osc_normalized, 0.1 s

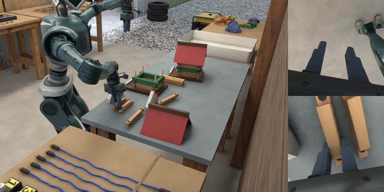R 318 -228 26, 15 -10 -98, 79 -58 18, 17. L 368 376 282, -1 0 -100, -50 -87 0, 35. Base. Camera 364 -1481 736, 7 88 -47, 100 -6 4

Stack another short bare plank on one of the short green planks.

[0.040, 0.035, 0.075, 0.022, -0.003, -0.122, 1.00, 0.000, 0.000, 0.000, 0.000, 0.000, 0.000, 0.37, 0.000, 0.000, 0.000]
